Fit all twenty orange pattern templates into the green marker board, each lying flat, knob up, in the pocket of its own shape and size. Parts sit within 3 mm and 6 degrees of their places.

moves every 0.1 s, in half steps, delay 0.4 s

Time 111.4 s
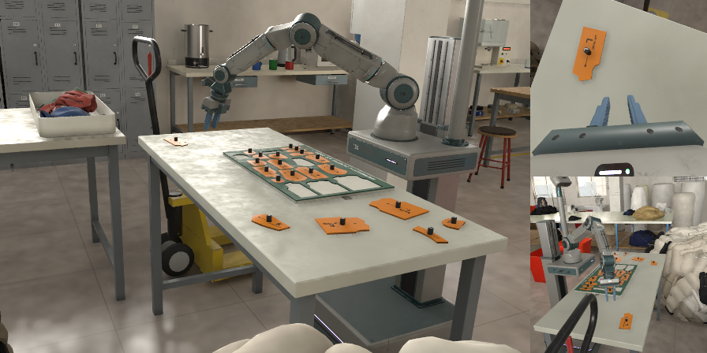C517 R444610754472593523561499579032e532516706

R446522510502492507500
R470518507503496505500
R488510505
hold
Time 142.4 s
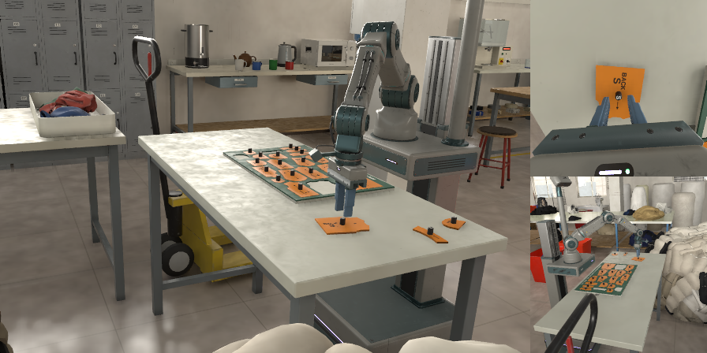C517 R554618556500600500462500592032e580515627

R500530500
R500528500
R500520500
R500510500500500500468
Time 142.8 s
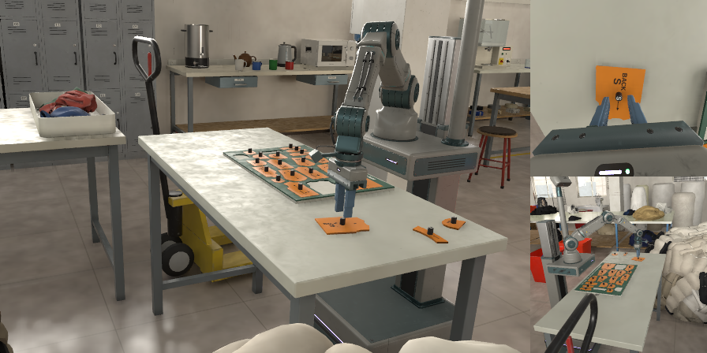C517 R554619556500600500462500592032e580515627

hold
hold
hold
R500496500
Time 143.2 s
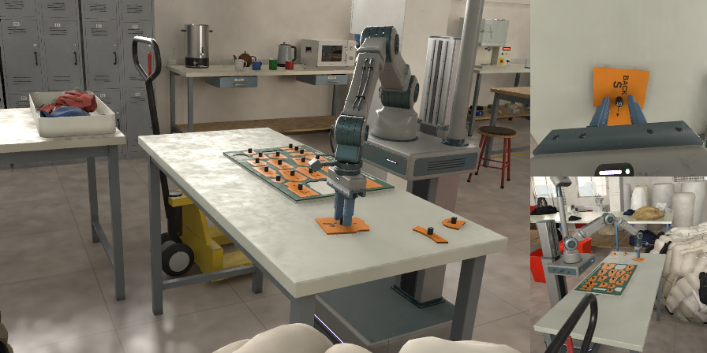C517 R554624555500600500462500592032e579518626

R500484500
R501468504500498500500
R500456521500486500500e491462527
R497452541500470500500
R494452572501448498500
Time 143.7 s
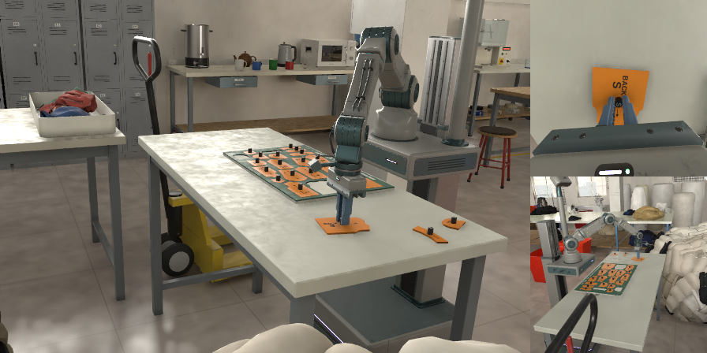C517 R554624555500600500462500592013e579519626

R497458596501430498500
R495470614501416498500
R495486620501410498500
R494496622501410498500
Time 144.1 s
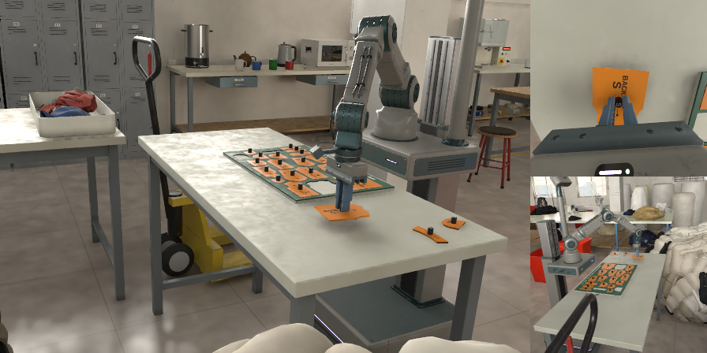C517 R553616561500600500449500586013e578512630

R494498622500410500500
R494500622502410501500
R495504620503410499500
R495506614503414499500
